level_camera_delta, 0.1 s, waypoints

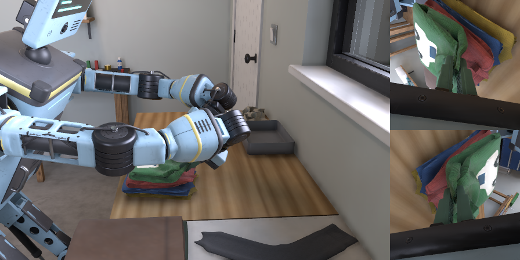R -28 489 986, -61 70 37, -75 -66 2, 7. L -39 487 1121, -63 70 -34, 75 66 -3, 8. Base. Camera 602, 0 36 93, 100 0 0

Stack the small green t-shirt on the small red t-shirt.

R502501500500500499513 L502501500500500499512 B500500500
